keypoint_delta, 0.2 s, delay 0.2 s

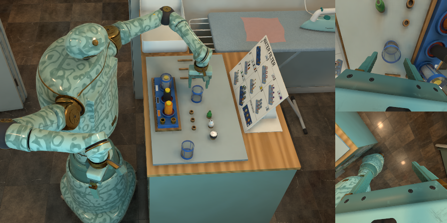R -184 1195 691, 0 100 0, -28 0 -96, 110. L 197 1431 1376, -1 100 0, -100 -1 2, 74. Base. Camera 2427, 2 77 64, 100 -3 0

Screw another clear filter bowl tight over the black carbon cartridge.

R500500500 L499515500499501500499500499 B500500500
